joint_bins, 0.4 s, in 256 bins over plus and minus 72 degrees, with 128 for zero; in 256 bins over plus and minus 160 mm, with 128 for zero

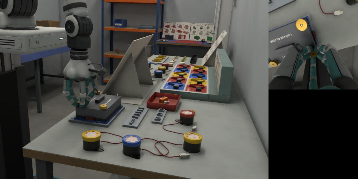R joints 21 25 140 -1 15 142, 369 -116 872, 0 0 -100, -95 -30 0, 19, tips 0 -17 145, 17 -6 146, 11 14 145, -10 14 146, -17 -6 145. Torso joints 734. Base. Camera 758 -904 1168, -24 93 -28, 97 26 4

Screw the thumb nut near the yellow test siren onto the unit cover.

128 128 128 129 128 157 33 128 119 132 137 124 132 134 139 135 123 137 133 119 126 133 128 128 128 128
